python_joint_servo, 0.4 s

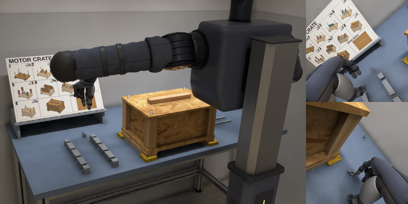R joints 34 54 -57 92 52 -39 11, 544 -280 68, 0 0 -100, 90 43 0, 36, tips 15 11 125, 15 82 125, 6 44 74, -10 40 66, -21 39 60. L joints 63 75 -81 111 49 -49 50, 521 360 202, 0 0 -100, -100 1 0, 27, tips 15 -26 125, 23 -68 125, 6 -68 126, -10 -40 66, -22 -39 60. Torso joints 776. Base. Camera -809 801 737, 81 -47 -35, -48 -87 4
right.servo_j([0.588, 0.944, -0.994, 1.601, 0.916, -0.681, 0.188])
right.gripper.move(0.036)
right.move_thumb(0.015, 0.011, 0.125)
right.move_index(0.015, 0.082, 0.125)
right.move_middle(0.006, 0.044, 0.074)
right.move_ring(-0.010, 0.040, 0.066)
right.move_little(-0.021, 0.039, 0.060)
left.servo_j([1.103, 1.316, -1.415, 1.939, 0.856, -0.852, 0.866])
left.gripper.move(0.027)
left.move_thumb(0.015, -0.026, 0.125)
left.move_index(0.023, -0.068, 0.125)
left.move_middle(0.006, -0.068, 0.126)
left.move_ring(-0.010, -0.040, 0.066)
left.move_little(-0.022, -0.039, 0.060)
torso.move(0.776)
base.move(0.000, 0.000, 0.000)

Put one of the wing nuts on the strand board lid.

right.servo_j([0.685, 0.867, -1.053, 1.440, 1.163, -0.662, -0.165])
right.gripper.move(0.017)
right.move_thumb(0.016, 0.029, 0.123)
right.move_index(0.016, 0.065, 0.123)
right.move_middle(0.006, 0.044, 0.072)
right.move_ring(-0.010, 0.040, 0.064)
right.move_little(-0.021, 0.040, 0.058)
left.servo_j([1.103, 1.315, -1.415, 1.938, 0.857, -0.851, 0.865])
left.move_thumb(0.014, -0.026, 0.125)
